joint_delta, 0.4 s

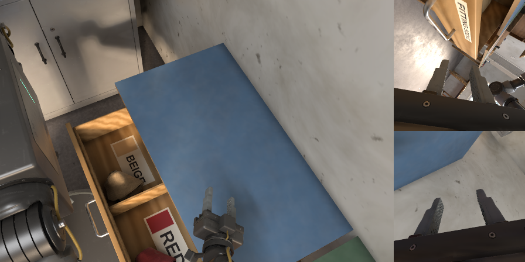R joints 4 50 8 123 -59 9 88, 461 -265 1004, 47 82 -31, -68 57 47, 55. L joints -4 29 -111 126 50 -24 -92, 86 -37 804, 38 -81 -45, 43 -27 86, 35. Torso joints 751. Base. Camera 242 -523 1926, 23 43 -87, 91 -42 4

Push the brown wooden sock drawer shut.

R500500500501500499500500 L496480534334467618823500 B500500500
